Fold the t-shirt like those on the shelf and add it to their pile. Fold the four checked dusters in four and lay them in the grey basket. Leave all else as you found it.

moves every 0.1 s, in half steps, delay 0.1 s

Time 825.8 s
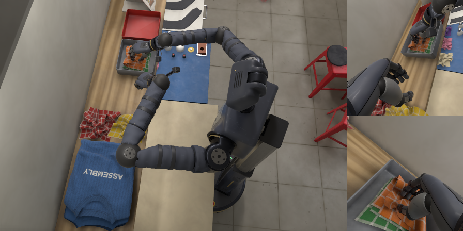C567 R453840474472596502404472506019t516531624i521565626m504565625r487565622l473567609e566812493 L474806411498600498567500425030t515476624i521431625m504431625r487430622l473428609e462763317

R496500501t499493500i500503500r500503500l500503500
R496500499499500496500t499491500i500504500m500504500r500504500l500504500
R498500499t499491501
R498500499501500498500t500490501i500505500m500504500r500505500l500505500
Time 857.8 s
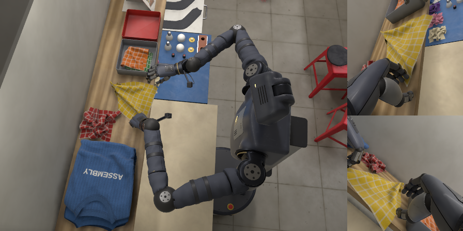C567 R479828432441581494420441488037t515521624i521572625m504573626r487573621l473575609e585808492 L465842375495599489555494417030t515476624i521430625m504431625r487430622l473428609e496785281

R527532501497500516500
R519530500497502514500
R512528502500500513500 Li500499501
R504528501499500510500
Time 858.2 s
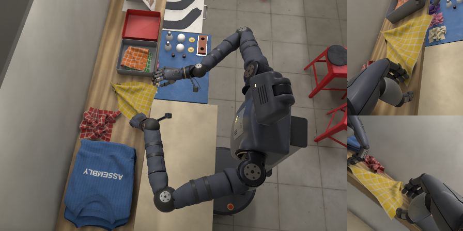C567 R484835432432573493428432489037t515521624i521572625m504573626r487573621l473575609e594811492 L465842375495599489555494417030t515476624i521430625m504431625r487430622l473428609e496785281

R497526501499500508500
R493524502499500508500
R491524501498500506500
R492522499499500504500 Li500498500
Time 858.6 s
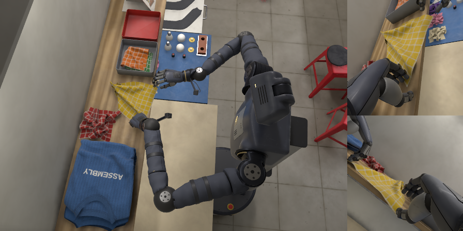C567 R483840432428569493432427490037t515521624i521572625m504573626r487573621l473575609e597817489 L465842375495599489555494417030t515476624i521431626m504431625r487430622l473428609e496785281

R494518500501500504500
hold
hold
hold
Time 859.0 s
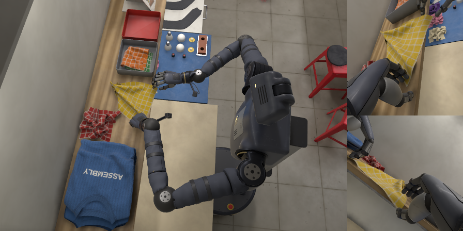C567 R482843432426567493434426490037t515521624i521572625m504573626r487573621l473575609e598821487 L465842375495599489555494417030t515476624i521431625m504431625r487430622l473428609e496785281

hold
R497504501 L508504496501494498500t500501500r500499500
R497508501 L514504496503488499500i500497500m500499500l500499500
R497510501 L516506495506486500500
R497510501 L518506496508486501500m500499500r500499500
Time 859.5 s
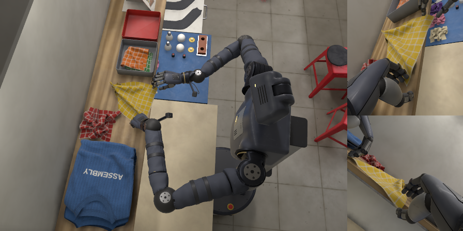C567 R482844432426567493434426490037t515521624i521572625m504573626r487573621l473575609e598822487 L467842375495599490559495419032t515476624i521429626m504431625r487430622l473428609e497785280

R500508500 L518506496508488503500m500499500l500499500
R500508500 L515506494509490505500t500501500m500499500r500499500
R497508501 L512506496511492506500i501500500
R497506501 L512508496514492509500t500502500m500499500r500499500l500499500
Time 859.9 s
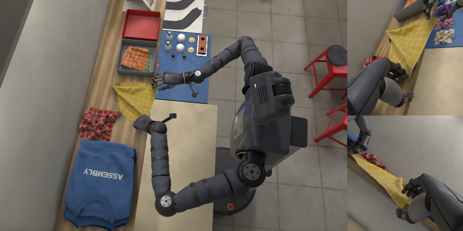C567 R482846432426567493434426490037t515521624i521572625m504573626r487573621l473575609e598823486 L470843374493600497566502425034t515477624i521427625m504429626r487429622l473427609e498788277

R500506500 L511510493517492512500
R500506500 L513510494520494515500m500499500l500499500
R500506500 L513512494521496518500
R500504500 L510512495523496520500i500501500
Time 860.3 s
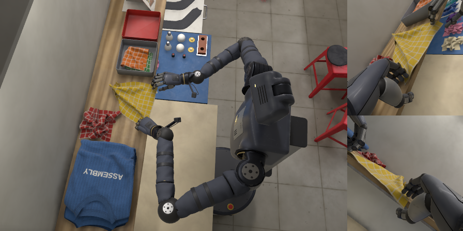C567 R481847433426567493434426490037t515521624i521572625m504573626r487573621l473575609e598824485 L472844374484598509569518429036t514478624i521427625m504428625r487428622l473426609e501794271

R500504500 L510512497523496520500
R500506500 L508512496525496521500
L506512496525496521500i500501500e532550473
R502502501 L507512498524496523500
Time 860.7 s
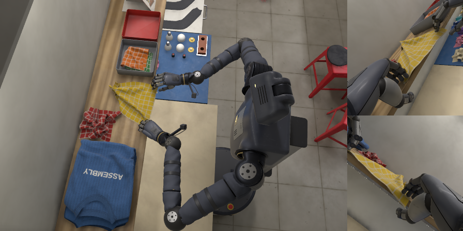C567 R482848433426567493434426490037t515521624i521572625m504573626r487573621l473575609e599825485 L473846373468591525566540437036t514478624i521427625m504427625r487428622l473426609e507805264

L505512498523498525500
L505512498525498525500
L503512499525498525500m500502499
R503500499i500499500 L503512499523498525500i499501500
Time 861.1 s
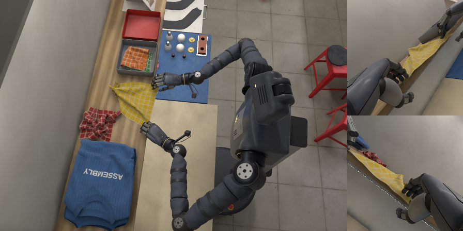C567 R482849433426567493434426490037t515521624i521573625m504573626r487573621l473575609e599825485 L474847374452578540558562447036t514478624i521427625m504427626r487428622l473426609e515817260

L503508499516498516500
hold
Ri500499500
L497502501
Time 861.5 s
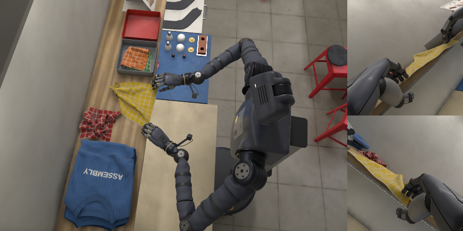C567 R482849432426567493434426490037t515521624i521573625m504573626r487573621l473575609e599825485 L474848374443567548550574456036t514478624i521427626m504428625r487428622l473426609e522826259

hold
Lm500500501
Li501501500
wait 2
L502498501499496502500t501503500i500499499m500498500r500497500l500497500
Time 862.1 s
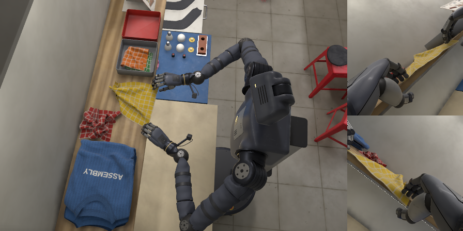C567 R482849433426567493434426490037t515521624i521572626m504573626r487573621l473575609e599825485 L474848374443567548550574456036t514478624i521427626m504427626r487428622l473426609e522826260

L501496503497490501500t501504500i500497499m500496499r500496500l500496500
L498498506497484501500i500496500m500496500r500496500l500496500e490510524
L493500508497480501500t500503500i500496500m500497500r500497500l500497500
L489500509497482501500
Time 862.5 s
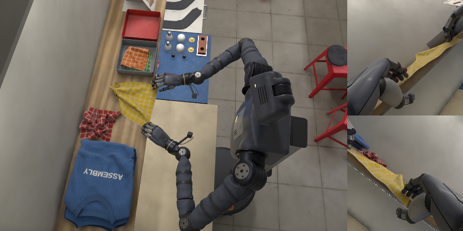C567 R482849432426567493434426490037t515521624i521572626m504573626r487573621l473575609e599825485 L474848374440567543553574459042t515482624i521425625m504424625r487424622l473422609e521827262

L489502509499486502500
L492504504500492500500
L497504501500496500500
Ri500499499 L498504499
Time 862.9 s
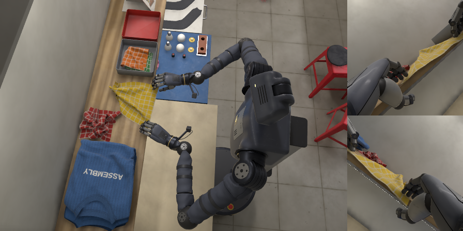C567 R482849433426567493434426490037t515521624i521572626m504573626r487573621l473575609e599825485 L472849376435567536556574464045t515483624i521423625m504423625r487423622l473421609e520831268

R498502499499502502500 L500506500
R497502501498502506500
R497502501498500506500e505512491 Li500501501m500501500
R498504499499500508500i500500501e506516489 L503502499501502503500
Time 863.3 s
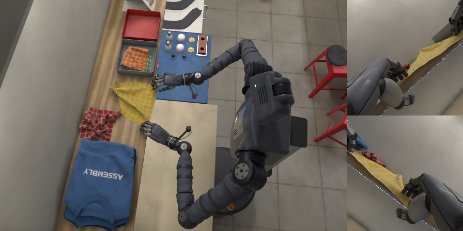C567 R482849433425565493435424491037t515521624i521572625m504573626r487573621l473575609e600826484 L471849375435567535556574464046t515483624i521423625m504423625r487423622l473421609e520831268

R498504499499502510500 L503502499503502503500t500498500i500502500m500502500r500501500l500502500
R496504499498502512500 L503500499503500503500t500494500r500505500l500505500
R496504501497502514500 L503500497504500506500t500497500i500504500m500503500r500503500l500503500
R496504501497502516500 L505502498504500506500t500494499i500504499m500502499r500506500l500505500
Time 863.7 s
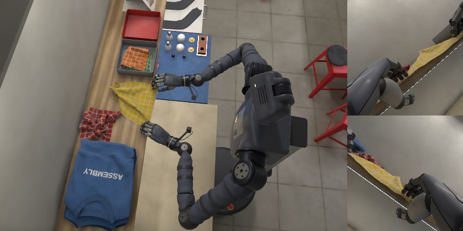C567 R481849433420559493441420492037t515521624i521572626m504573626r487573621l473575609e602831480 L472849375433565537555576465043t515482624i521423625m504423626r487424622l473423609e521832268

R496504501499502516500 L505502498504500506500t500499500i500503500m500503500r500501500l500501500
R494504500499502516500 L507500498506502508500t500497500m500502500r500504500l500504500
R494506500499502515500e510536459 L505500498506502508500t501491498i499505499m500503499l500502500
R496504499499502510500 Lt500498500i500501500m500501500
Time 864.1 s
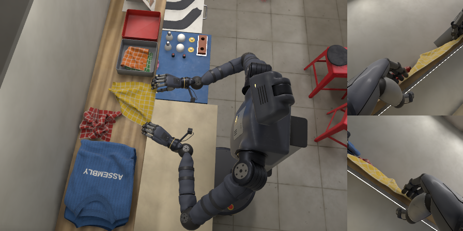C567 R480849433413549493451413494037t515521624i521572626m504573626r487573621l473575609e606841471 L473849375430560540550580468037t515478624i521426625m504426625r487428622l473426609e523834267

Lt500503500i500501500m500501500r500497500l500498500
Ll500497500
hold
Ri500500499 Li500502500
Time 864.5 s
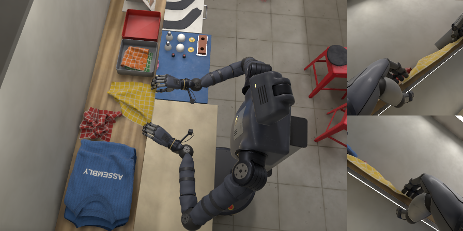C567 R479850433411545494455411495037t515521624i521572626m504573626r487573621l473575609e606843468 L473849375429558541549582469035t515477624i521427625m504427625r487428622l472426609e524834266

R500500500 L500500500
R500500500501500498500t500502500i500498500m500499500r500494500l500494500 Lt500499500i500501500r500505500l500505500
R502498501501500496500t501509498i500494499m500497499 L502498501t500492499i500504499m500502499
R503494499501500496500t500505500i500496500m500495499r500497500l500496500 L502496501t500496500i500505500m500505500l500504500
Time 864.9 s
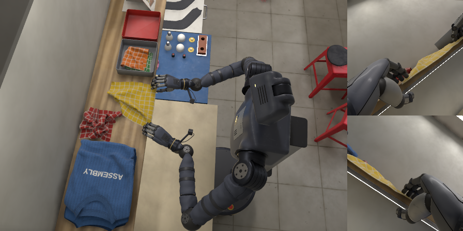C567 R479850433411546494454411495036t515522624i521572625m504573626r487570622l472572609e606843468 L473849375429558541549582469036t515478624i521427625m504427625r487429622l472427609e524834266

R503494499502500494500t500502500i500499500m500499500r500498500l500498500 L501496503t500499500i500501500m500501500r500503500l500502500
R502494501500500494500t500504500i500497500m500498500l500498500 L501496503499500497500t500496500i500503500m500502500r500503500l500502500
R502494501499500496500t500502500i500496500m500496500 L502494501t500498501i500505500m500504500
R503494499501500496500t500503500r500497500l500497500 L500494500t500497500i500503500m500502500r500502500l500503500
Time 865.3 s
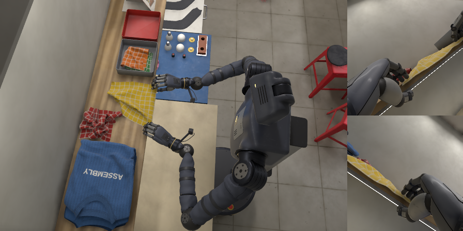C567 R480849433413550494451413495027t516528624i521569625m504570625r487567622l472568609e607843469 L474848375430559541550581468028t515473624i521431625m504430625r487433622l472431609e524834267

R503494499502500494500t499502500i500496500m500495500 L500496500t500500501i500502500m500502500r500502500l500503500
R503494499500500494500i500496500m500496500r500496500l500496500 L502496501t500496500i500505500m500505500r500504500l500505500
R503494499499500496500t500503500i500496500m500496500 L501494503499500497500m500505500
R501492498499500496500i500496500m500495500r500495500l500495500 L501494503t500495500i500505500m500505500r500505500l500505500
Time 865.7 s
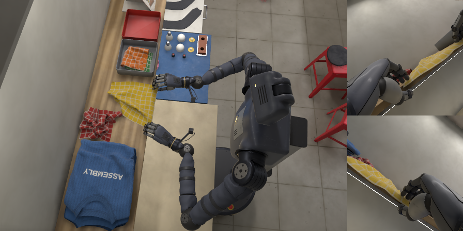C567 R480848432415553494447415494019t515530624i521564625m504564625r487563622l472565609e606839472 L474847375430559541550581468020t515470624i521435625m504435625r487437622l472435609e523834267

R500494500502500494500i500496500m500495500r500495500l500495500 L502496501t499496500i500505500m500505500r500505500l500505500
R500494500502500494500t500503500i500496500m500495500r500495500l500494500 L499496502t499496500i500505500m500505500r500505500l500506500
R501492498501500496500i500496500m500495500r500495500l500494500 L497494501t500496500i500505500m500505500r500506500l500506500
R501494498499500496500i500496500m500495500r500495500l500494500 L497496501t500496500i500506500m500505500r500506500l500506500
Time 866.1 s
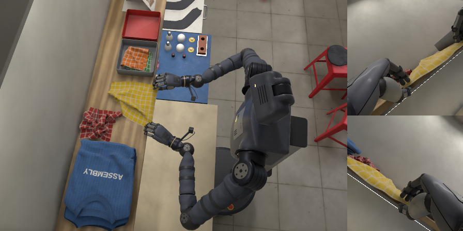C567 R481846432417556494444417494011t515533624i521559625m504558625r487558622l472559609e604836476 L474846376431560540551580468009t515465624i521441626m504441625r487442622l472441609e523833267

Rt500503500i500496500m500495500r500495500l500494500 L497496501t500496500i500505500m500505500r500506500l500506500
Ri500495500m500495500r500495500l500494500 Lt500495500i500506500m500505500r500506500l501506500
Rt500503501i500495500m500495500r500495500l501495500 Lt500495500i500506499m500505500r500506500l501505500
Rt500503501i500495500m500494500r500494500 Lt500494500i500507499m500506500
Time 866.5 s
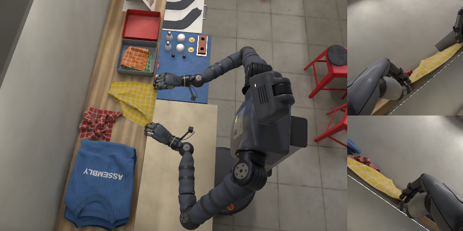C567 R481845432418557494443418494003t515536624i521554625m503554626r487552622l472551610e603834478 L474845376431560540550580468001t515462625i521446626m504446626r487450622l472449610e522833267

Rt500504500i500495499m501493499 L500502500t500492499i500507498m500507499
R498502499t500507500i500494499m501497499 Lt500491499
Rt500508500m501498498 Lt501489496i499506498m501505497r501501499
Rt500507499i499497499m500496498 Lt501486495i498508497m501506496r501501499
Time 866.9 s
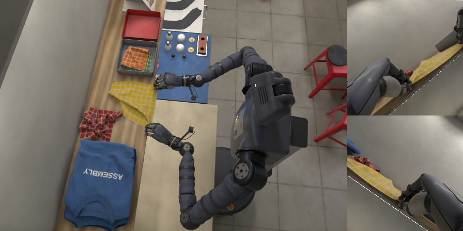C567 R481845432418557495443418494000t515537626i522551626m504552627r487547622l473549610e603834478 L474845376431559540550580468000t514460626i522448626m503448627r487453622l473451609e522833267

Rt501513495i499494498m500492497 Lt501486496i498509497m501508497
Rt502520491i498489496m501489496
Rt503526489i498486494m501488495
Lt502486496i499510497
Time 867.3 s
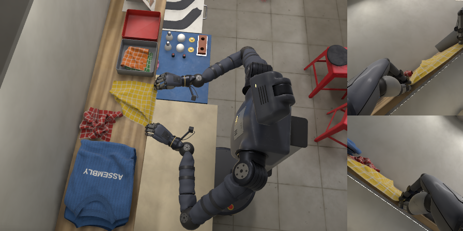C567 R481845432418557495443418494000t515538625i521549625m504549626r487546622l473549609e603834478 L474845376430559540550580468000t514459626i521448626m503448628r488453621l473451609e522833267

Lt502484495i499511496m501508496
Lt502483494
Lt502482494i499512496m501509496
Lt502481494
Lt502479493i498512495
Lt502478492i497513495m501510495
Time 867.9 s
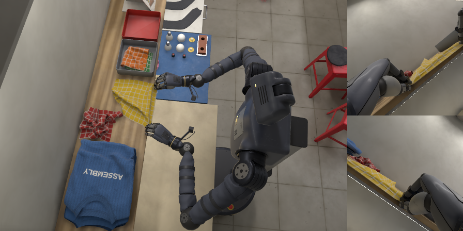C567 R481845432418557494443418494000t513538625i518550625m502548626r487546622l473549609e603834478 L474845376430559540550580468000t515458626i523449626m504448628r488454621l473451609e522833267

Lt502478492r500501499
Lt502477491i497515494
Lt503476491
Lt503475490i496515494m501511495
Lt503474489i496515493m501511494
Li497516493
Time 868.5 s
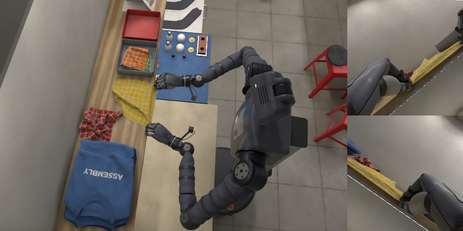C567 R481845432418557494443418494000t513538625i518550625m502548626r487546622l473549609e603834478 L474845376430559541550580468000t514457625i523449626m504448628r488455620l473451609e522833267

hold
hold
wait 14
R499492502501498496500 L501496498498498495500e492492499
R503482503500498494500 L504488499496498492500e487488500
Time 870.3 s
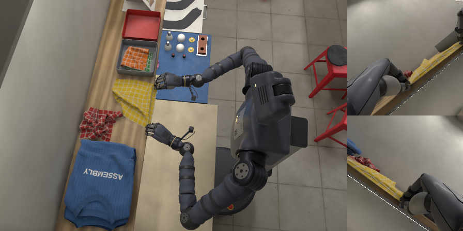C567 R481845432418557494443418494000t513539625i518550625m502548626r487546622l473549609e603834478 L474845376431559541550580468000t513456625i518447626m503448627r488455620l473451609e522833267

R508476503501496490500t504525490 L508478501496500492500e487486502
R512470502502496488500 L513472500496500492500
R514466503502496488500 L513466498494498492500
R514464503500496487500 L513464500494498492500
